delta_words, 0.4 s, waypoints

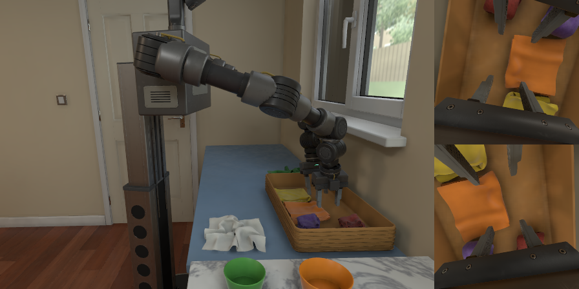R 393 429 892, 7 99 14, 100 -8 0, 55. L 394 428 996, 7 96 -26, -100 7 -1, 55. Base. Camera 1299, 0 22 98, 100 2 0

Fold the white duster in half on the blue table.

R left 23 up 57 near 6 tipaway 0 L left 23 up 56 away 6 tipaway 0 B500500500
